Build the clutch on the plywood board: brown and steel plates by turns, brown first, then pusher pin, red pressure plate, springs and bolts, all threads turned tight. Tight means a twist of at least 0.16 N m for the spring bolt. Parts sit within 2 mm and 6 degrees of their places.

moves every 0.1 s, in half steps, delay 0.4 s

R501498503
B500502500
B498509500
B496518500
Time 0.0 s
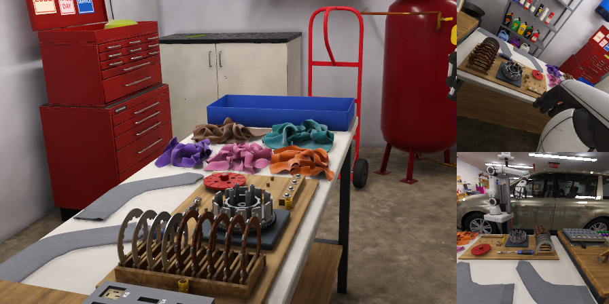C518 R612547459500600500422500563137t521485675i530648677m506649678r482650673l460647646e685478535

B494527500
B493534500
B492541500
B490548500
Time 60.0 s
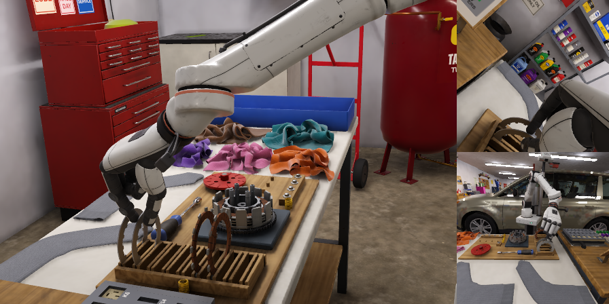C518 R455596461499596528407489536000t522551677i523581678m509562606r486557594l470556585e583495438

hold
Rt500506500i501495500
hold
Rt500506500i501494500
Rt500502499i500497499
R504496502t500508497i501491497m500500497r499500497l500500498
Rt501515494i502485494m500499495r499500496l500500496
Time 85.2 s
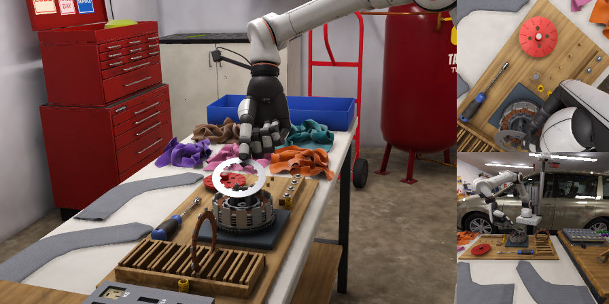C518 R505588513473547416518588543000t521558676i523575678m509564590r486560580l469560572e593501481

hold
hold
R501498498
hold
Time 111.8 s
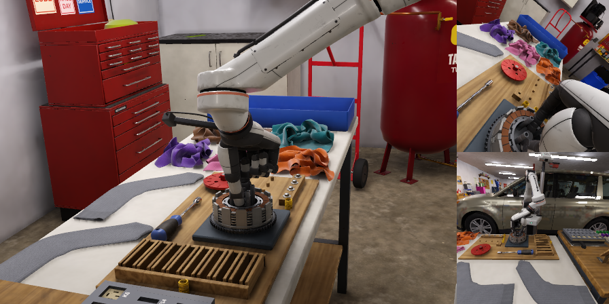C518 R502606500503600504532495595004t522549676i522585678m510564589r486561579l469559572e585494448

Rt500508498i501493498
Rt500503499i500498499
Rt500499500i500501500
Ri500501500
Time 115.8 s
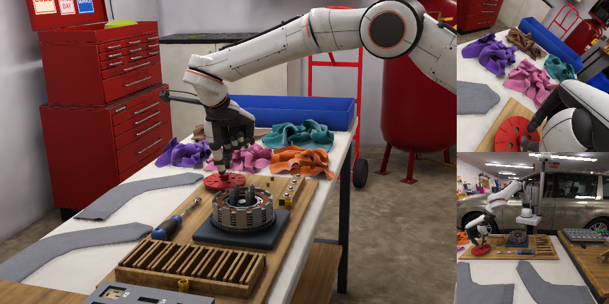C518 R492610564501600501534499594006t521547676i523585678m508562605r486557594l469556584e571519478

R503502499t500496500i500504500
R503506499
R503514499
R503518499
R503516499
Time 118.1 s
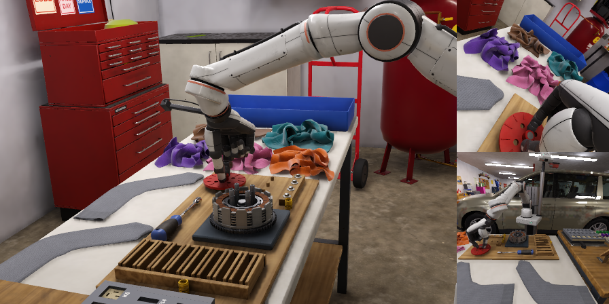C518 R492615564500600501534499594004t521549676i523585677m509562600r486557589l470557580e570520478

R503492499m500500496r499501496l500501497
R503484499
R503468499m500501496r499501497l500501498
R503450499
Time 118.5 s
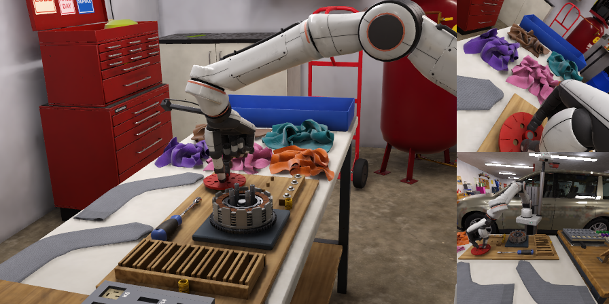C518 R492615564500600501534499594004t521549676i523585678m509562595r486558585l470558576e570520478

R504442491m500501498r500502498
R507444472
R510454447
R514462420
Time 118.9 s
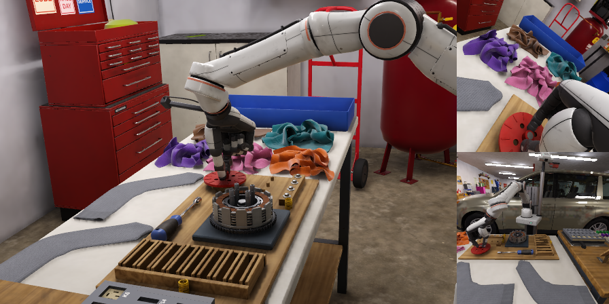C518 R492612563500600501534499594004t521549676i523585678m509563591r486559581l469559573e571519478

R519472402
R520476394499498497500
R521478392499498497500
R520478390
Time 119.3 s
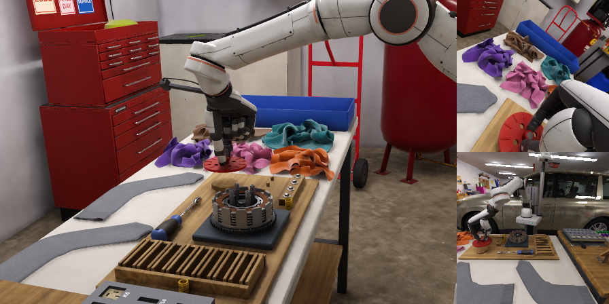C518 R493601558500600501534499594005t521549676i523585678m509564589r486560580l469559573e574512474

R520478390498498499500
R522478391
R522482395
R518490409
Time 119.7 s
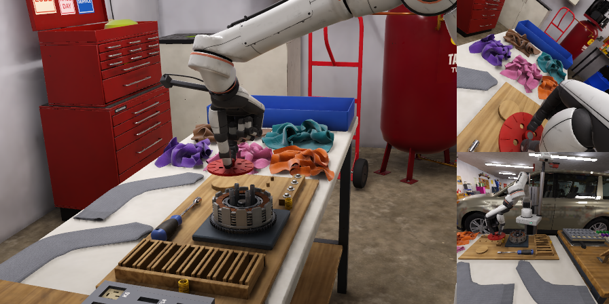C518 R497595535500600502533498594005t521549676i523585678m509564589r486560580l469559573e582500462

R513498433
R509502458
R505502480496498498500
R503500495
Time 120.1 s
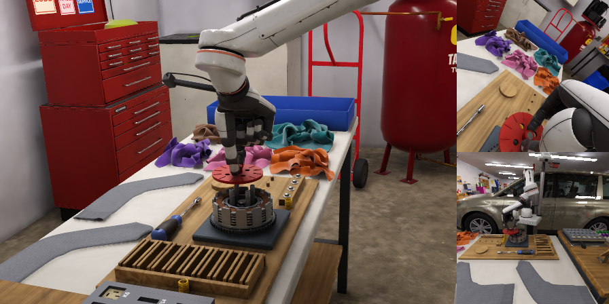C518 R501591511499600503532498595005t521549676i523585678m509564589r486560580l469559573e589492451

hold
hold
R504496500
hold
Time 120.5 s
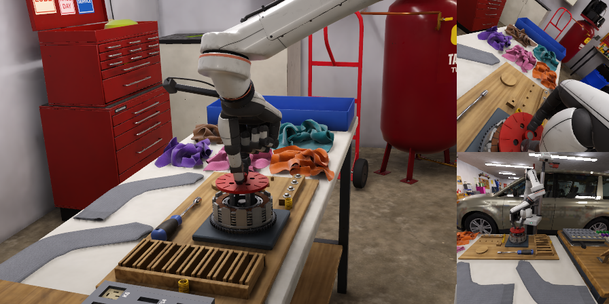C518 R502592500500600502532498595005t521549676i523585678m509564589r486560580l469559573e591490448

R502498501
R502502501500502500500
R502508501
R503510499
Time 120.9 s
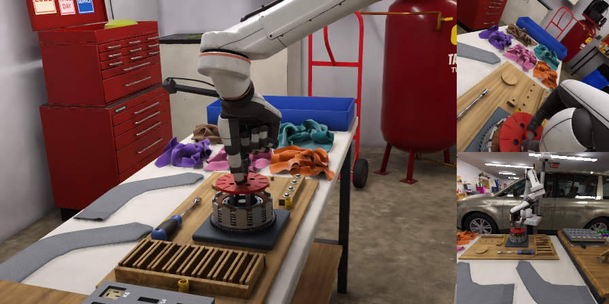C518 R502592500500600501531499595005t521549676i523585678m509564589r486560580l469559573e591490448

R504512500
R504514500501500503500
R504516500
R503516499
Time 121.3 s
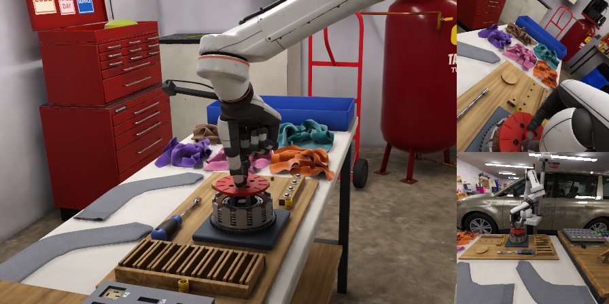C518 R502593500501600501532499595005t521549676i523585678m509564589r486560580l469559573e591491448

R502518501
R502516501
R504510502
R504504500
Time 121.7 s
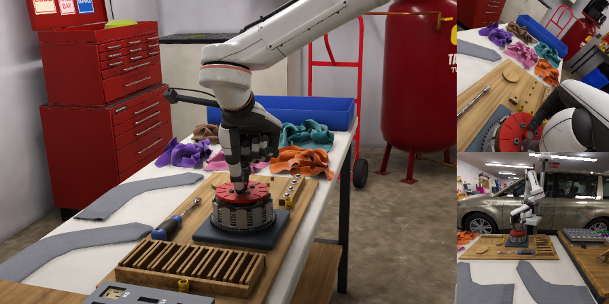C518 R502598500500600501532499595005t521549676i523585678m509564589r486560580l469559573e589491448

hold
hold
Rt502518494i503482494
Rt501506498i501494498
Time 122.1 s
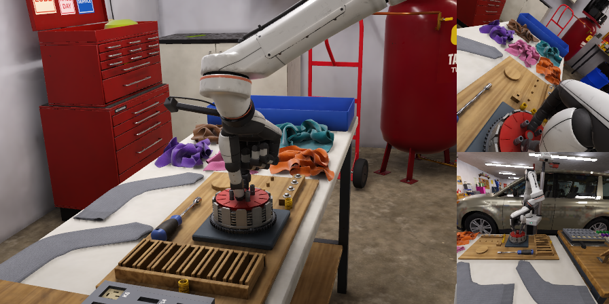C518 R502601500500600501532499595005t521549676i523585678m509564589r486560580l469559573e588492448

Rt500499500i500501500
Rt500499500
Rt500499500i499502500
Rt500498500i499502500
hold
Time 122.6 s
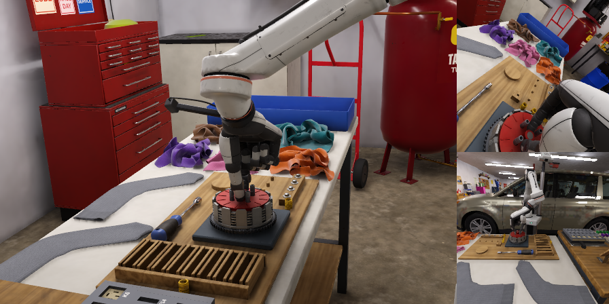C518 R502601500500600501532499595005t521548676i523586678m509564589r486560580l469559573e588492448

R502498501
R502496501t500498500m500498507r500500504l501497504
R502486501m500499506r500498505l501496505
R504474502m499499510r500497510l501498508
R504468500m499500507r500499506l500499506
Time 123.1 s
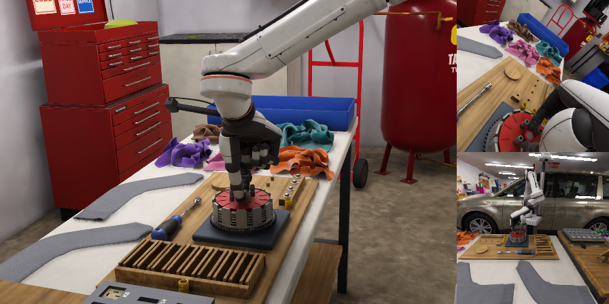C518 R502601500500600501532499595011t521545677i522589678m509564589r486560580l469559573e588492448

R504470500m499501506r500500505l500500505
R503480499m500500503r500500503
Rm500500503r500500503l501500502
Rm500500503
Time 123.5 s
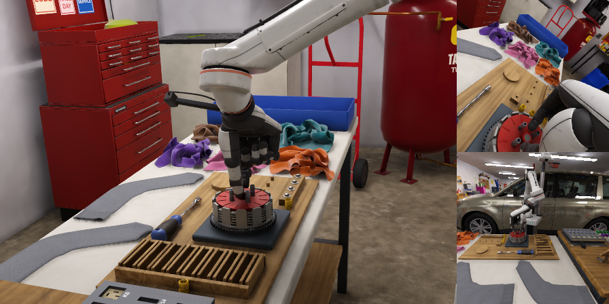C518 R502596500499600501532499595011t521543677i522590678m509562599r486558589l469556581e590491448

Rm500500503r500499502l501500501
R503498504500502500500t500503500i500497500
R505498512500510500500t501504499i501496499
R506498525500520500500t502513496i502487496m500500497r500501497l500501497
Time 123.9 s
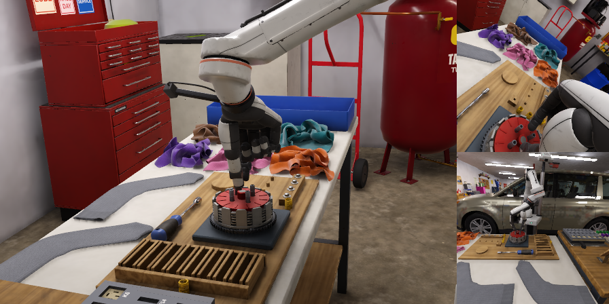C518 R502594500499600501532499595011t521543677i522590678m509562603r486558592l470555584e591491448

R508500548500536500500t500502500i500498500m500501500r499500500l501500500
R512502568498552499500t501508498i501492498m500500498r500500498l500500499
R513508582498562499500t501514496i502486495m500500496r500500496l500500497
R514518589499568497500t499498501i499502501m500500501r500500501l500500501
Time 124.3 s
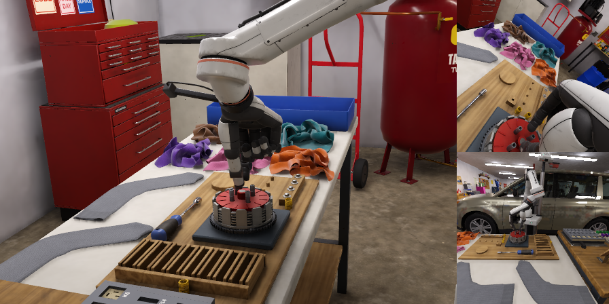C518 R503594502500600502537499593006t521547676i523586677m509562605r486557594l470555584e590491448

R514538580501560498500t499490503i498511503
R511554563500548500500t499490503i498510503r500500503
R508560537500530500500m500500501r500500501
R505558518500512500500
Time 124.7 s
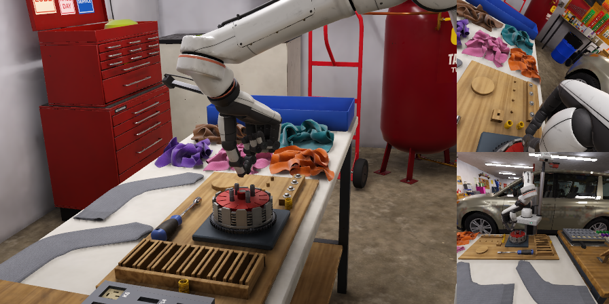C518 R505596520501600501576499565000t522557674i524576675m509562602r486557590l470556582e577503460

R504544506502504501500
R504526502
R503508499
hold
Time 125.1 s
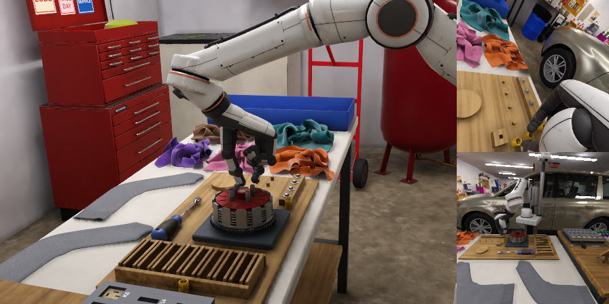C518 R507609529502600500589498545006t521547677i522585678m509562605r486557593l470556584e569515469

R502498501
hold
Rt500498500i500503500
R502502501
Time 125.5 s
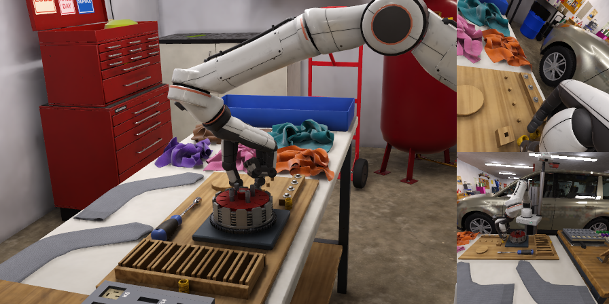C518 R507612529501600501590498544006t521547677i522585678m509562605r486557593l470556584e568516469

R502508501
R501516498
R501522498
R503518499
R502510501
R502502501
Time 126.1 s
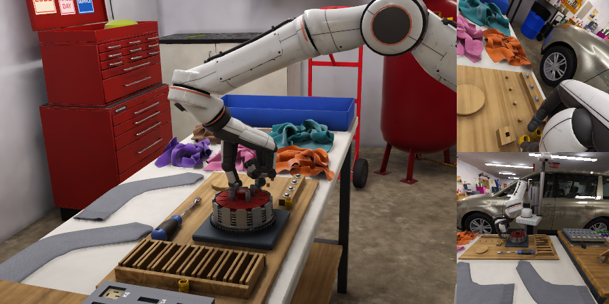C518 R507614529501600501590499544009t521545677i522588678m509562605r486557593l470556584e568517469

hold
hold
Rt500504500i500499500
Rt500506500i500496500
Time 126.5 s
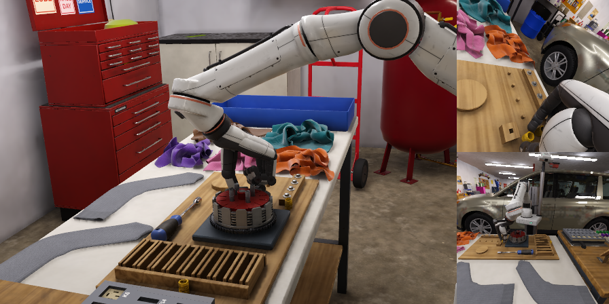C518 R506618529501600501590498544009t521545677i522588678m509562605r486557593l470556584e567518469

hold
Rt500505500i500496500
Rt500502499i500499499
Rt501505498i501495498m500500498r500500498l501500498
Rt500509497i501492497m500499495r500500496l501500496
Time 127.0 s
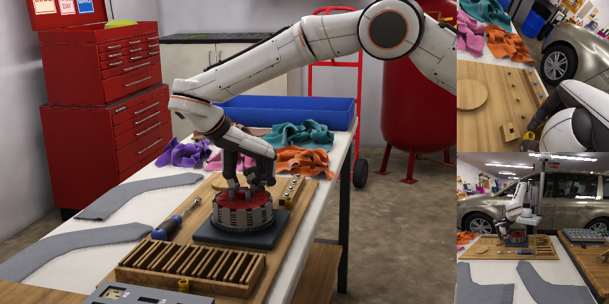C518 R507618529501600501590499544004t521549677i522586678m509562605r486557593l470556584e567518469

Ri501491498r500500496
Ri501492498m500500495r500500496l501501496
Rt501509498m500500495r500500496l501501496
R503498499r500501496
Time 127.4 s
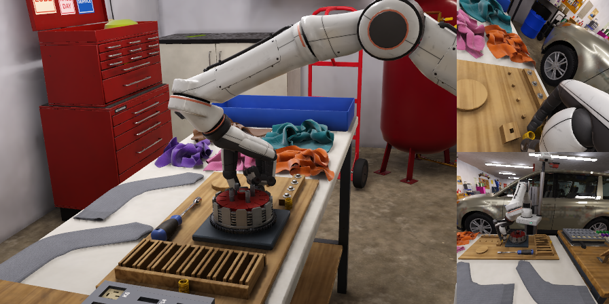C518 R507618529501600501590499544002t522550676i522585677m509562604r486557592l470556583e567518469

R503494499t501509497m500500496r500501496l500501497
R503488499m500500496r500501496l500501497
R503476499
R503462499m500500496r499501497l500501497
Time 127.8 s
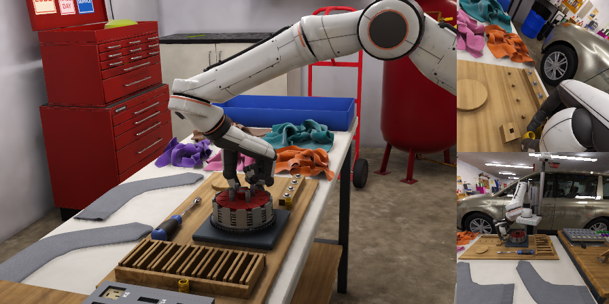C518 R507618529501600501590499544001t521551677i522584678m509562597r486557586l470557577e567518469

R503448499
R502440496m500501497r499502498l500501498
R496436485
R491440464
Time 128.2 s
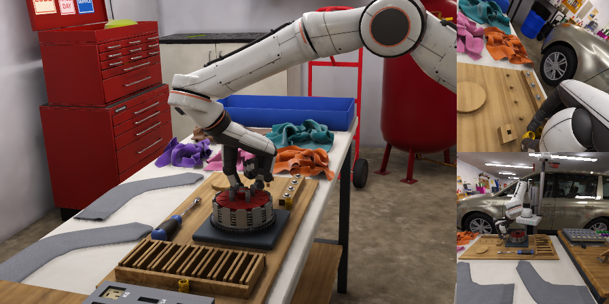C518 R507613529501600501590499544001t521551676i522584678m510562592r486558582l470558574e568516469

R484446441m500501499r500502499
R479452423
R479466423
R482478431
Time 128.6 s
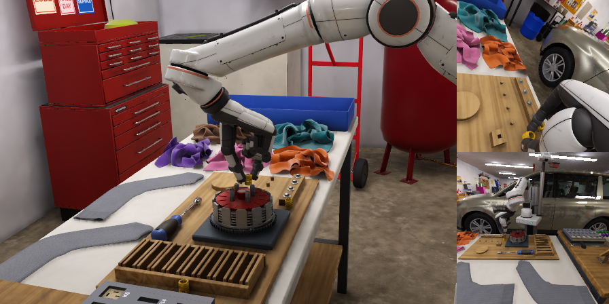C518 R505600525501600501590499544001t522551676i522584678m510563590r486560580l469559572e570512466

R490492457
R495498478
R500502491
hold
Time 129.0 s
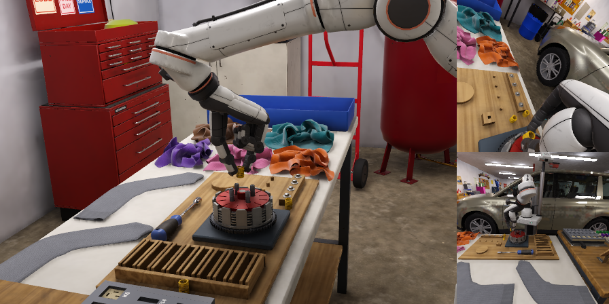C518 R501592511501600501590499544002t522551676i522584678m510564589r486561579l469559572e570510461

hold
hold
R502500501
R502502501
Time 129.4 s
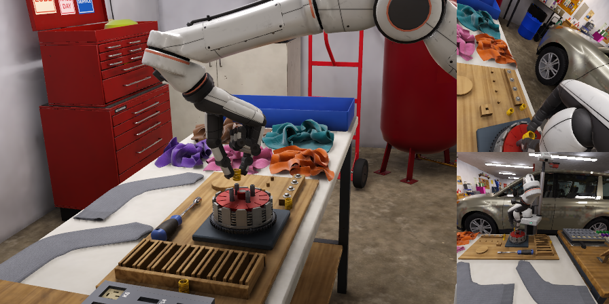C518 R499592506501600501590498544002t522551676i522584678m510564589r486561579l469559572e569511458

R502508501498500499500
R502510501
R502514501
R503516499
R503518499
R503520499
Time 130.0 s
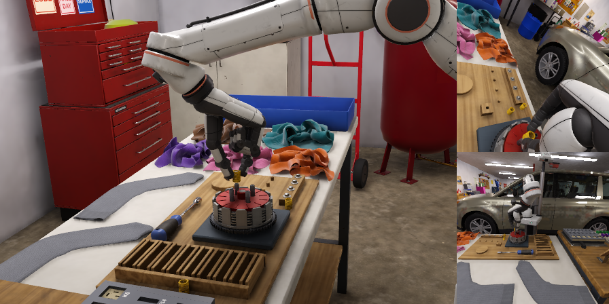C518 R499593506502600500590498544002t522551676i522584678m510564589r486561579l469559572e568512458

R502516501
R502510501
hold
hold
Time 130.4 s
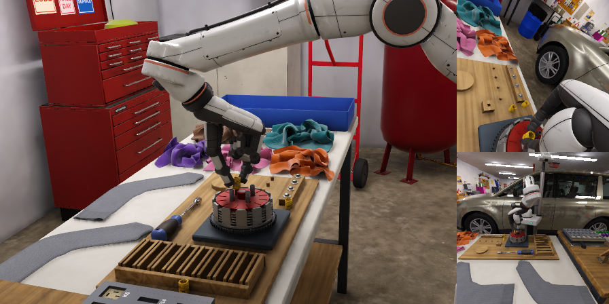C518 R499597506502600500590498544002t522551676i522584678m510564589r486561579l469559572e568513459

R504498500t500507498i501491497
hold
hold
Rt500506498i501494498
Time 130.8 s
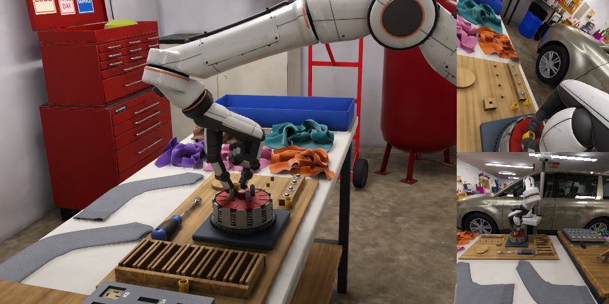C518 R499600506502600500590498544002t522551676i522584678m510564589r486561579l469559572e567513459

Rt500502499i500498499
Rt500499500i500501500
Ri500501500
Rt500499500i500502500
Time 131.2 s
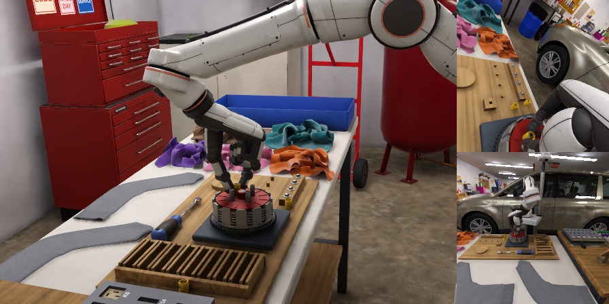C518 R499600506502600500590498544002t521550676i522584677m510564589r486561579l469559572e567513459

Rt500499500
R502496501t500499500
R502486501t500498500m500499502r500499502l500499502
R503474499t500497500m500500503
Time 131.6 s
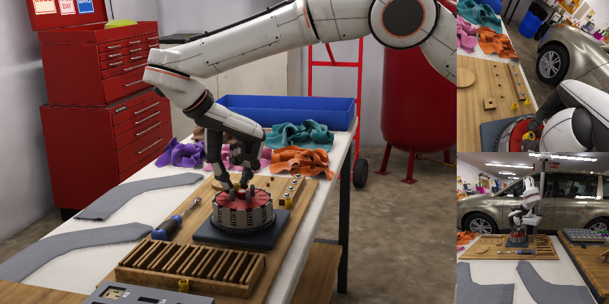C518 R499600506502600500590498544005t521549676i522586678m510564589r486561579l469559572e567513459

R503468499i499501500m499498510r500497508l501498507
R503470499501500498500m499499506r500498506l501498505
R504480502m499499510l502497505
Rm500500507r500500503l501498504
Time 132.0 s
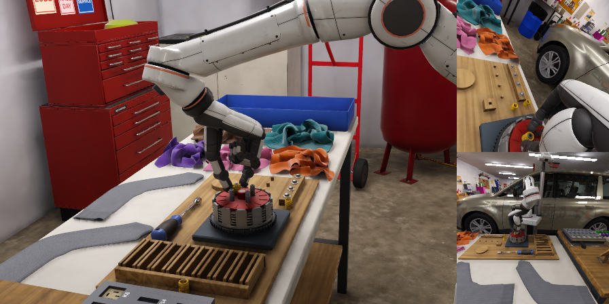C518 R499597506502600500590498544007t521547676i522587678m510563591r486560581l469558574e568512459

Rm500500507
Rr500500503l500500503
R502498501500498500500t500501500i500499500r500499505l500501503
R505498503499490502500t501502500i501498500m499501500r500499503
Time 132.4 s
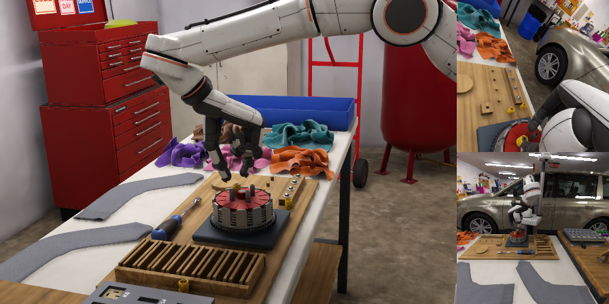C518 R499593506503600500590497544008t521545676i522588678m509561600r486558587l470555580e568512458

R510500507499482502500t501511497i502490497m499500497r500500499l501501499
R516498517502466501500t501500500i501500500m499500501r500500501l501500500
R522498524502448501500t501507498i501493498m500500499r500500499l500500499
R526496528499436502500t499495502i499505502m500500502r500500502l500500501
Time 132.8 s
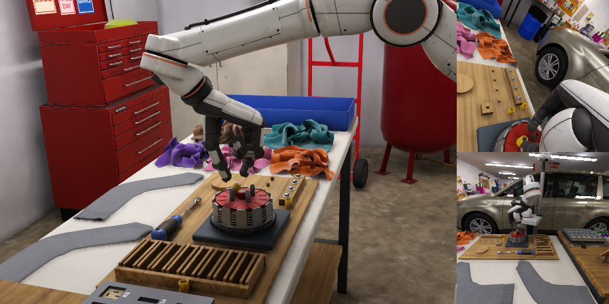C518 R499593507503600500588498547007t521546676i522588678m509562605r486557593l470555584e569511458

R529496532499432502500t500501500i500499500m500501500r499500500
R531498533502430501500t500509498i501492498m500500497r499501497l501501497
R530498530502430501500t500497501i500502501m500500501r500500501l500500501
R530498530501430503500i499505502
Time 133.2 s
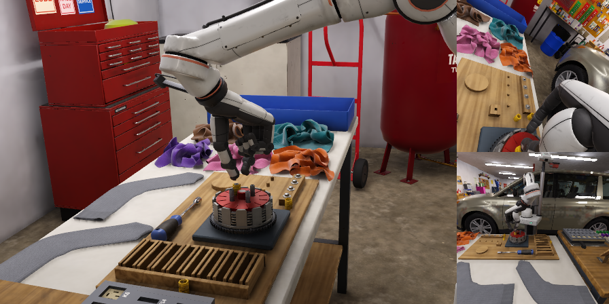C518 R503594511502600500566498575000t522552675i524582676m508562604r486557593l470555584e579500455

R531498533501430503500
R531506533501430503500i499502500
R529516532501432503500i499501500
R526534528501442503500
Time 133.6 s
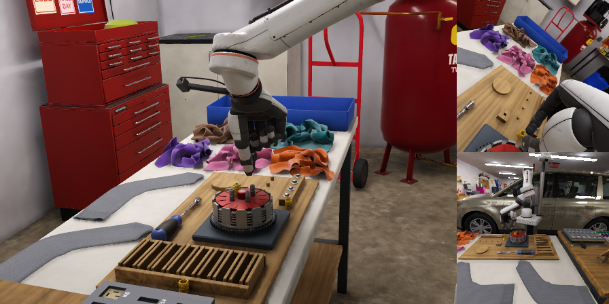C518 R508594517502600501524499597000t522552675i524582677m508562604r486557593l470556584e592491453

R523550522500454504500
R514560513500474504500
R508556506501488503500
R504542502
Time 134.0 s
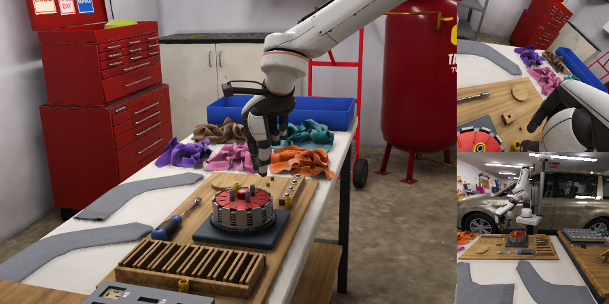C518 R514599524501600501468500595006t522547677i522586678m508562606r486557594l469555585e609483453

R502526501
R502510501
hold
hold
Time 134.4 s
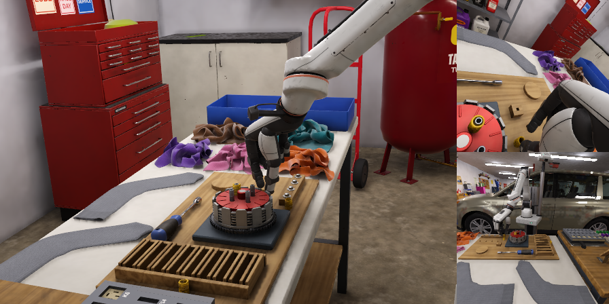C518 R516610526500600500455500589006t522547677i522586678m508562606r486557594l469555585e608484455

R503498499
R503500499t499498500i499502500
R503504499
R502508501t500498500
R503516499
